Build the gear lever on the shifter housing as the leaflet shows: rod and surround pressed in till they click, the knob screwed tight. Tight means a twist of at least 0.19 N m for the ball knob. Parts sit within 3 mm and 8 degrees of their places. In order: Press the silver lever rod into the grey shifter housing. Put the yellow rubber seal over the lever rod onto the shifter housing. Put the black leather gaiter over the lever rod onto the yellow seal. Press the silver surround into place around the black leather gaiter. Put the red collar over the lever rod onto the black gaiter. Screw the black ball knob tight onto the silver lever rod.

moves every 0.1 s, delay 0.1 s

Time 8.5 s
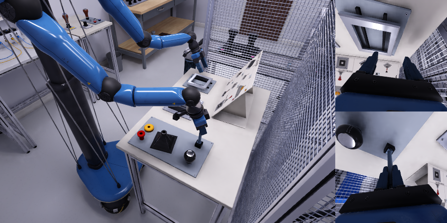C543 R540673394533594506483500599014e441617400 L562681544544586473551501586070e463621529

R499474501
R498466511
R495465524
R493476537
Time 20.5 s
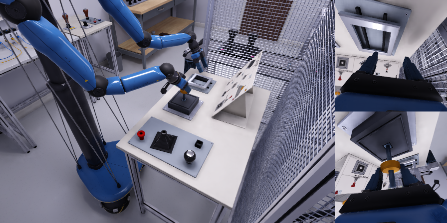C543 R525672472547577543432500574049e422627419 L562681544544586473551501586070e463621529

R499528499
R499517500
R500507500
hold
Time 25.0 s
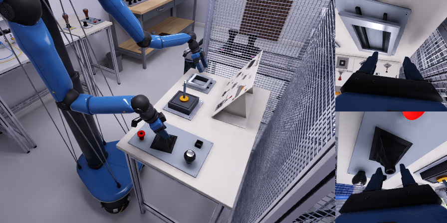C543 R496682400543590512472500596048e392635406 L562681543544586473551501586070e463621529

hold
hold
hold
hold
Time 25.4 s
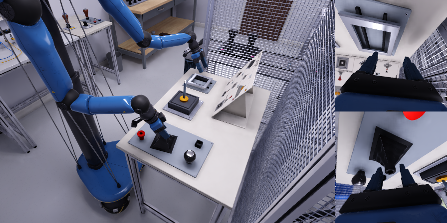C543 R496682400543590513471500596040e393634406 L562681543544586473551501586070e463621529

hold
R500498500
R501486501499501500500
R503472504
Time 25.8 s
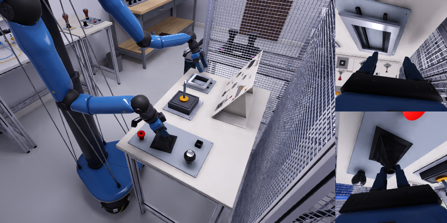C543 R496681400542590513471500596027e393635406 L562681543544586473551501586070e463621529

R506462515500501500500
R510459526500502500500
R514459533500503500500
R515462537501503501500
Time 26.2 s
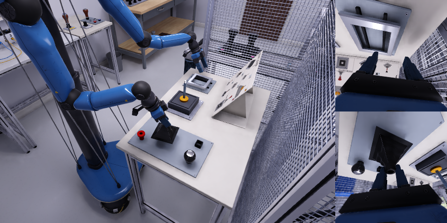C543 R499664407543590510474501597027e399634407 L562681543544586473551500586070e463621529

R516463538501504500500
R516463537500504500500
R516464538500503500500
R516465539500503500500
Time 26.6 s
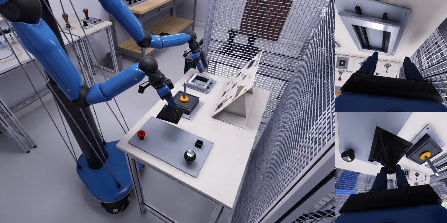C543 R507648424543590508480501598027e412631411 L562681543544586473551501586070e463621529

R517470541500504500500
R518475544501504500500
R519481547501503500500
R520487549500503500500
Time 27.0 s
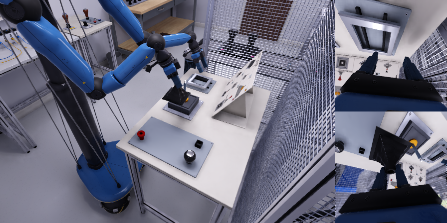C543 R514636443543590506486500599027e426625420 L562681543544586473551500586070e463621529

R520494549500504500500
R520498548500504499500
R516501540
R512502530501501499500
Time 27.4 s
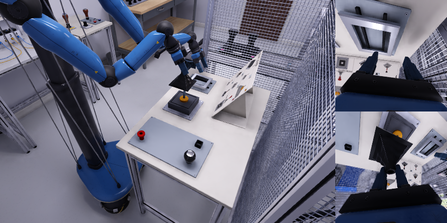C543 R523633464544590503491501600027e435617432 L562681544544586473551501586070e463621529

R507501516501501500500
R502500506
hold
hold
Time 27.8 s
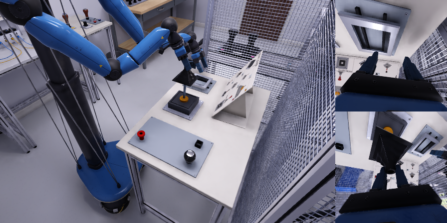C543 R526634471544590503493500600027e437615434 L562681544544586473551501586070e463621529

hold
R500500500
R500502500 L500502500500500500470
R500512500 L502510497
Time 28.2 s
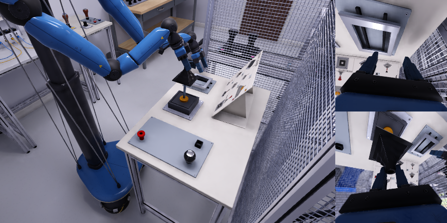C543 R526634470544590503492500600027e436615434 L562681544544586473551501586070e463620529

R499524500 L505519494
R499532500 L506524494501500500500
R499534501501500499500 L505523495
R499529500 L504516496
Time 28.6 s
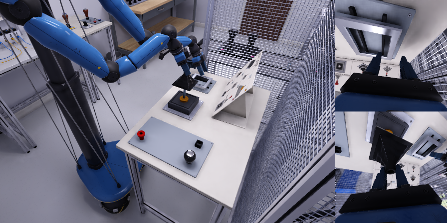C543 R526645471544590503493500600027e433618432 L564689541544586474551500586040e467618529

R499522500 L502508498
R499518500 L500502500
R499518500
R500525500
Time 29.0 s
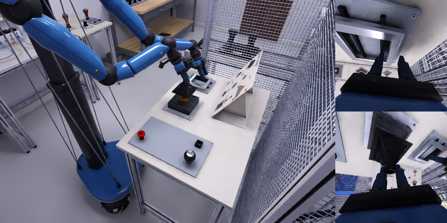C543 R526656471544590504492500600027e431620431 L565693541544586474551500586040e468617529

R500530500 L500500500
R500527500
R500520500
R500514500
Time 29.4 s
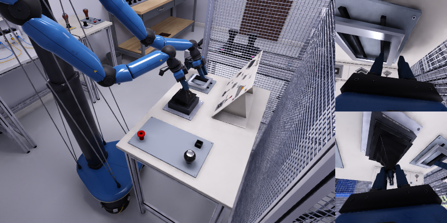C543 R526668471544590504492500600027e429621430 L565693541544586474551500586040e468617529

R500510500
hold
R500501500
hold
